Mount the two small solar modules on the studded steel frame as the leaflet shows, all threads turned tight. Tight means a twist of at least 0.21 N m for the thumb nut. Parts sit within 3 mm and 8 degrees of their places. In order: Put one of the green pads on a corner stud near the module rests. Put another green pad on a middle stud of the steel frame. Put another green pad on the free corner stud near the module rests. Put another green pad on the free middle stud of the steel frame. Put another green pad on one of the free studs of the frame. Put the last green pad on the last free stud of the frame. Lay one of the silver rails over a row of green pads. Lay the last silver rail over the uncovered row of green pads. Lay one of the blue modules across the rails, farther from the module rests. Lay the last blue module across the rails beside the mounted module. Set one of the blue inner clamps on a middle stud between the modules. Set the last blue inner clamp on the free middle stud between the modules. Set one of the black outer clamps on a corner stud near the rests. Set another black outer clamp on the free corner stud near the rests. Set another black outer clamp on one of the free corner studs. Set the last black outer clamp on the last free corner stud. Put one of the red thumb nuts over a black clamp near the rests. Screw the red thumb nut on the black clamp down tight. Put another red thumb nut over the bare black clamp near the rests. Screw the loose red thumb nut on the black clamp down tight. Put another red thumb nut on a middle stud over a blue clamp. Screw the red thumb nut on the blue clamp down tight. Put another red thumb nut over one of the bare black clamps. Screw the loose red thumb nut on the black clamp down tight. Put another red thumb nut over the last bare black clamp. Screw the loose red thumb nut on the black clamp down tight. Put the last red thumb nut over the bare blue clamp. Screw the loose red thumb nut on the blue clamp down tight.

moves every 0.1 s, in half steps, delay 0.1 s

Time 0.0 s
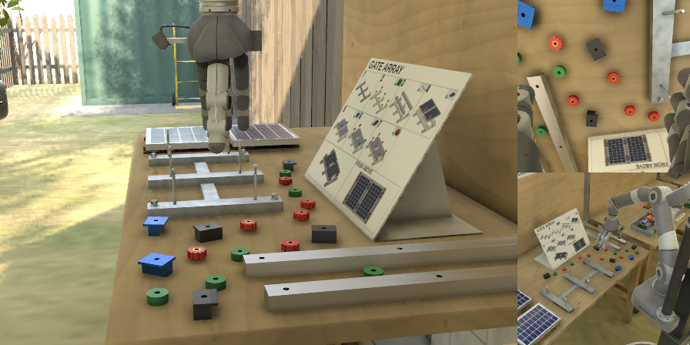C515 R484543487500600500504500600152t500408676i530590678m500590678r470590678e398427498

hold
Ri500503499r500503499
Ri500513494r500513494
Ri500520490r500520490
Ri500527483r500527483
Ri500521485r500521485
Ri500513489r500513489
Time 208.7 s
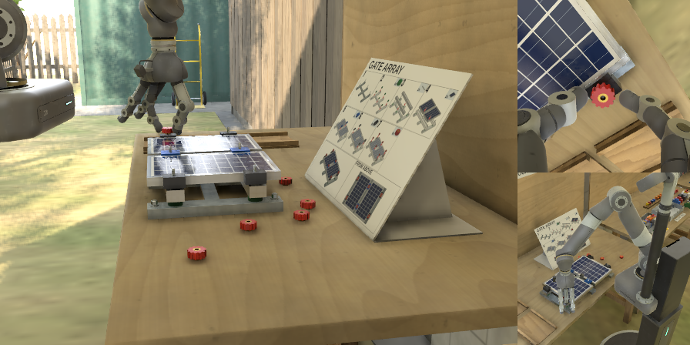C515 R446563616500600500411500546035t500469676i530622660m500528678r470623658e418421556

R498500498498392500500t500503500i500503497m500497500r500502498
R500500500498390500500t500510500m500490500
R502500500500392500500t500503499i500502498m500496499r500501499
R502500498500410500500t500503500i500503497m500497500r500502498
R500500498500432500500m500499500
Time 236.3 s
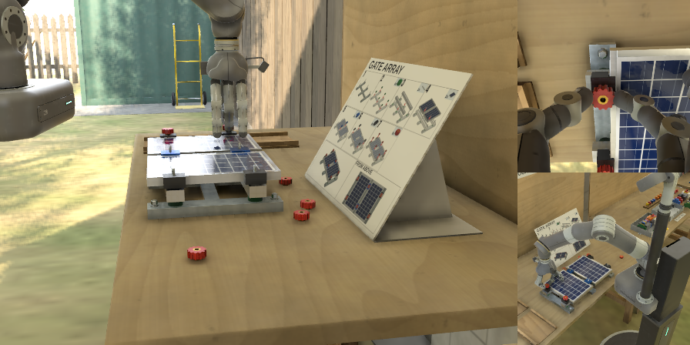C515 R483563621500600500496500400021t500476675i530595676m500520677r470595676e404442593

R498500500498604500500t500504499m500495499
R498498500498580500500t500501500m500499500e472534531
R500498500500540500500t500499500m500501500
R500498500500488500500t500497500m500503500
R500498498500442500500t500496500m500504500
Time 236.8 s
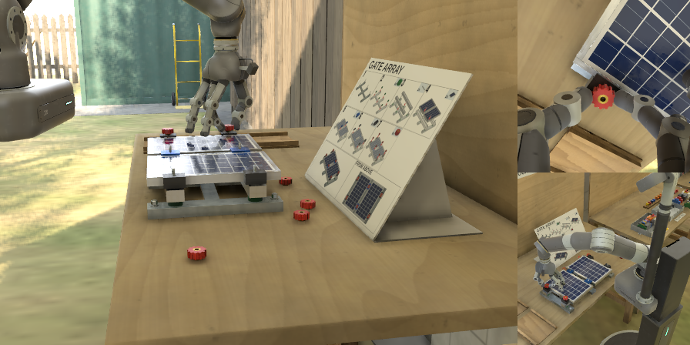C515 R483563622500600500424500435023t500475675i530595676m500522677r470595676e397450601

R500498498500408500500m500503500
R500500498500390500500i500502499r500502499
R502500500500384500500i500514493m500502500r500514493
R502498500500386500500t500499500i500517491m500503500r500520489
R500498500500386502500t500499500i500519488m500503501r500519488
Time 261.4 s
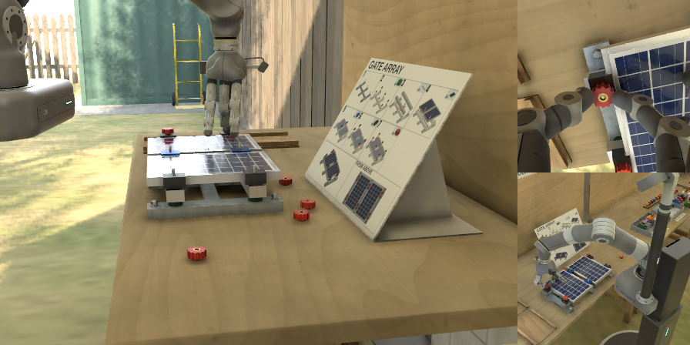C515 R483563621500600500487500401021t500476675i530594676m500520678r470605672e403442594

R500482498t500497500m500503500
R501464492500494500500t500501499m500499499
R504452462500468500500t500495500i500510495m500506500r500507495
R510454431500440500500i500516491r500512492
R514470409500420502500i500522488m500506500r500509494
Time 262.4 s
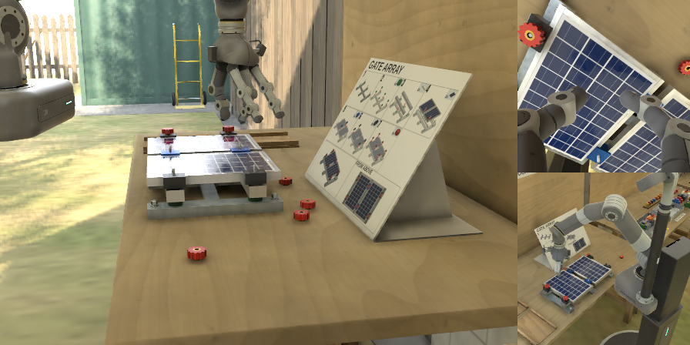C515 R487553591500600501572500430037t500468676i530621660m500529678r470617663e411424569

R524504410498414502500i500502499r500505496e530490451
R528504411500414502500r500505496e534492450
R532506411500416500500
R536508415500416500500
R539508420500418500500r500502498
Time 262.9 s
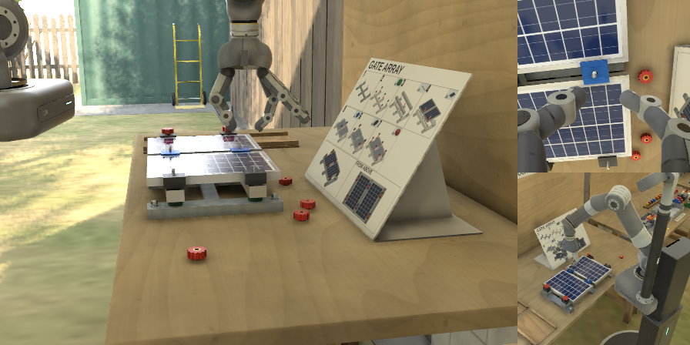C515 R495554566500600500600500506037t500468676i530625657m500529678r470623658e420421554

R543510420498418500500
R545510421498418500500
R549512423500418500500
R551514423500418500500
R553514422500416498500
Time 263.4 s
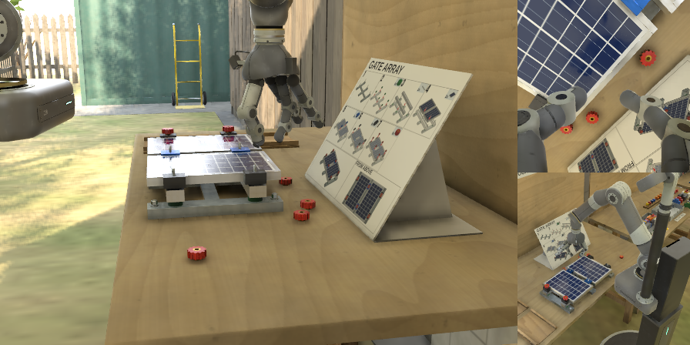C515 R507557544500600500565500576037t500468676i530625657m500529678r470623659e432424541

R553520423500416498500
R553536423500418500500e552536452
R545548437500432500500
R526548465500460498500
R508534487500486498500
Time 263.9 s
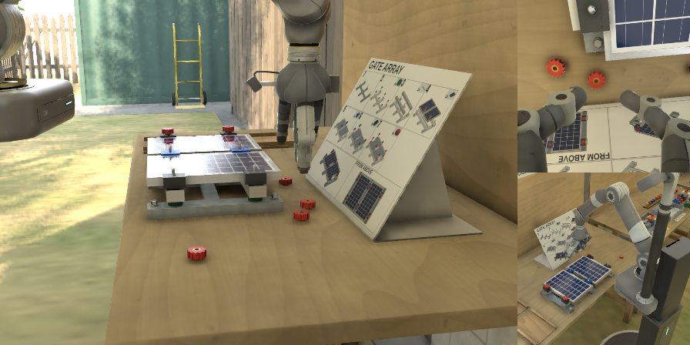C515 R521565524499600500494500600037t500468676i530625657m500529678r470623659e446432527

R500516498
R500504502
hold
hold
R500512500
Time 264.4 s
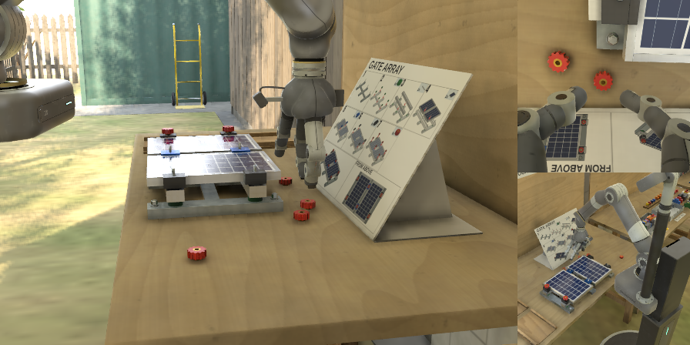C515 R522570522500600500488500599037t500468676i530625657m500529678r470623659e449435525

R502528500
R502544500
R502552500
R500542500
R500526500
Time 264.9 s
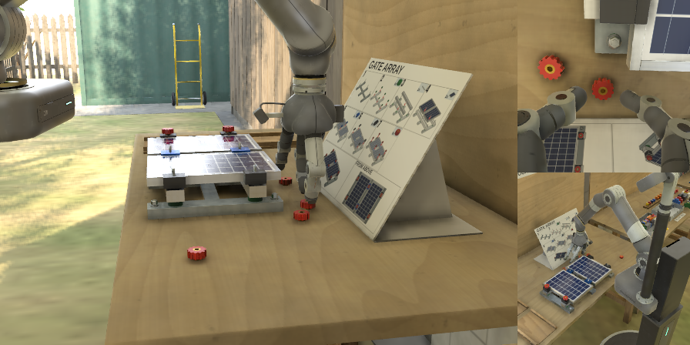C515 R523579522500600500488500599037t500468676i530625657m500529678r470623659e453440525

R498512500
hold
hold
Rt500504500m500496500r500502498
Rt500508500m500493500
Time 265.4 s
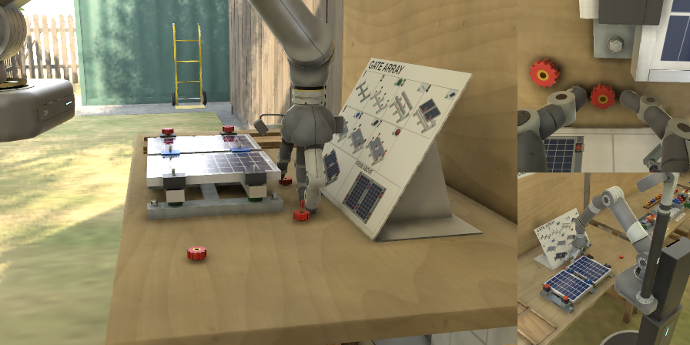C515 R523582522500600500488500599037t500468676i530625657m500529678r470623659e455441525

Rt500503499i500498501m500495499r500501499
Rt500505499i500494505m500493498r500497502
Rt500505499i500493506m500493498r500494505
Ri500492506r500494505
Ri500492506r500496503
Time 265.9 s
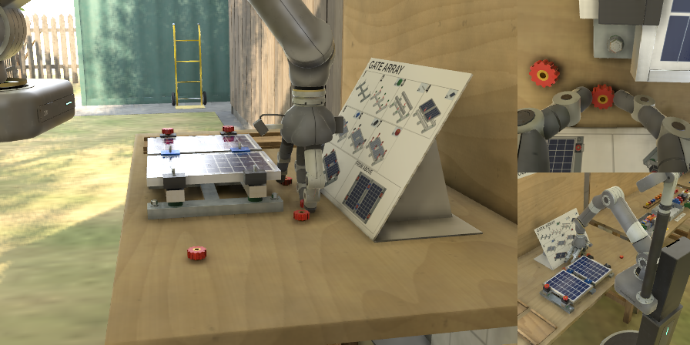C515 R523582522500600500488500599023t500475675i530619662m500521677r470615665e455441525

Rt500504499i500492506m500495499
Ri500492505r500498501
Ri500492505r500498501
Ri500493504m500494499r500497502
R500498500i500493504r500495503
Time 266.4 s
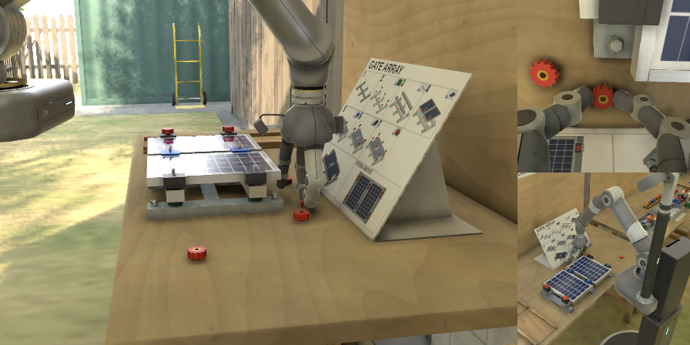C515 R523582522500600500488500599022t500475675i530606670m500521677r470611668e455441525

R500494500
R500484500
R500466500t500505499m500494498r500496502
R500446500
R498416502500498500500r500496502
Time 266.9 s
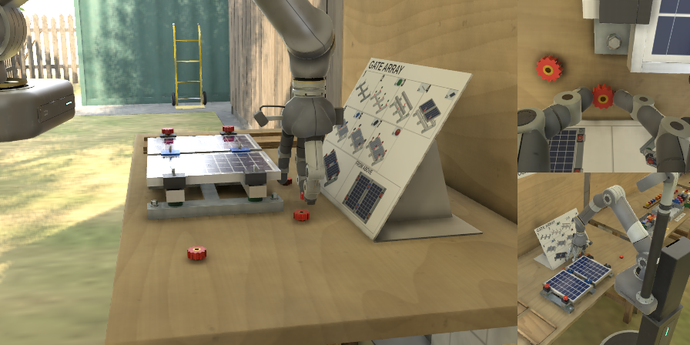C515 R523577522500600500488500599022t500476675i530601674m500521678r470605672e453439525

R491394505500492500500t500504499m500493498r500496502e447448508
R465398520500474500500
R437420541500454502500
R413458555498436502500
R398490563498424502500
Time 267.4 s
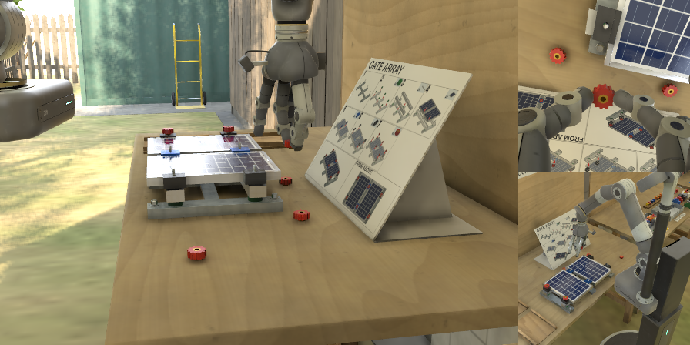C515 R513553528501600500462500593022t500476676i530600674m500521678r470600674e437425525

R394506566500422502500
R394506566500420502500
R394506566500420502500
R394504566502422502500
R394504566502422502500
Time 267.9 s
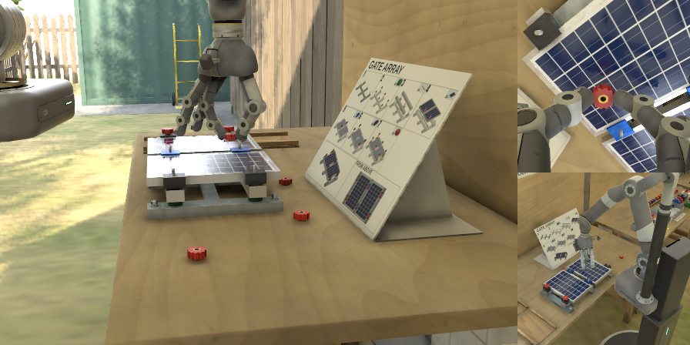C515 R484554547501600500409501541022t500476676i530600674m500521678r470600674e419415526

R396506567500422502500
R400506563500424502500
R409504556500432502500
R433502541502450502500
R459502526502470502500e491496493
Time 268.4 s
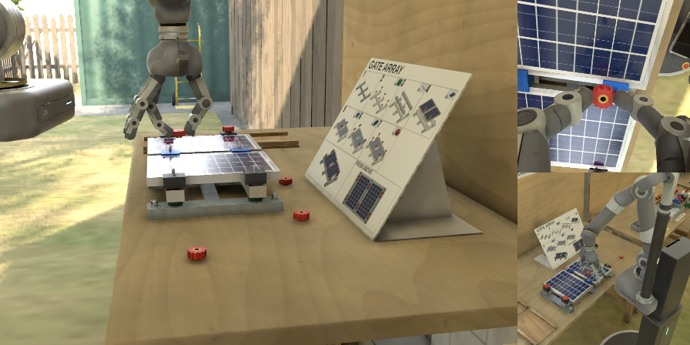C515 R456555563501600499404501472022t500476676i530600674m500521678r470600674e405410529

R485500512502488502500e501500490
Re503500494
R500500500500500500500
R500500500500500500500
R500502500
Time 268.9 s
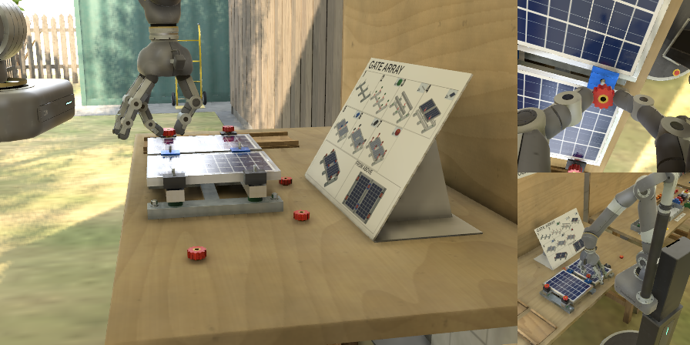C515 R453555566500600500407500463022t500476676i530600674m500521678r470600674e403409528

R502514500
R502528500
R500530498
R500524498
R498520500
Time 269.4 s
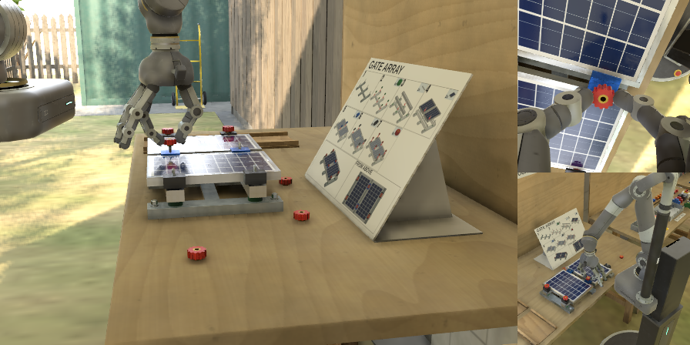C515 R453561565500600500407500463022t500476676i530600674m500521678r470600674e409411528

R500516500
R500510500
hold
hold
R500504500500526500500t500506498i500498501m500490496r500498501
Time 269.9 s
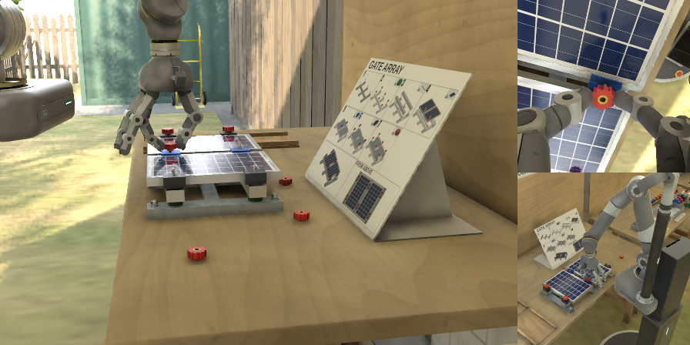C515 R453563565500600500407500463021t500476676i530600674m500520677r470600674e412412529

R500504502500554500500t500507498i500497501m500489496r500497501
R500504502500578500500i500496502r500496502
R500502502500596500500i500497501
R500502502500604500500i500497501r500497501
R500504502500606500500
